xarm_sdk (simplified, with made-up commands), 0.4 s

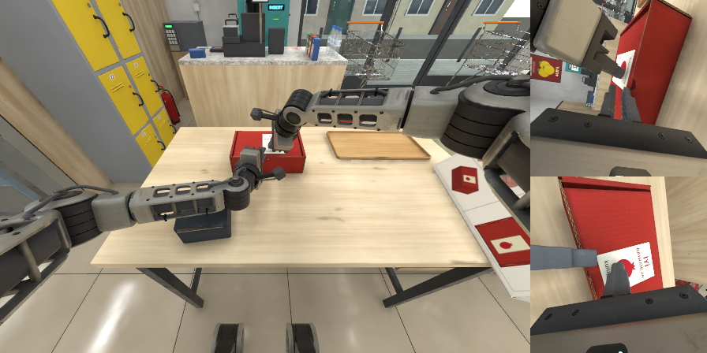R 614 -23 92, 50 26 -83, 86 0 52, 0. L 570 9 92, 95 -26 -19, -19 0 -98, 12. Base. Head 0 45. Camera 120 0 436, 71 0 -71, 0 -100 0
right.set_servo_cartesian([614.3, -23.3, 91.8, 148.0, -12.8, 97.7])
right.set_gripper_position(0)
left.set_servo_cartesian([569.8, 9.5, 91.9, -100.7, -3.0, -104.8])
left.set_gripper_position(93)
base.move(0.0, 0.0, 0.0)
head.move(-0.1, 45.1)

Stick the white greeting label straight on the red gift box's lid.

right.set_servo_cartesian([591.2, -23.2, 85.6, 149.0, -12.9, 97.5])
right.set_gripper_position(1)
left.set_servo_cartesian([571.5, 9.5, 85.0, -101.6, -3.2, -104.7])
left.set_gripper_position(110)
base.move(0.1, 0.0, 0.0)
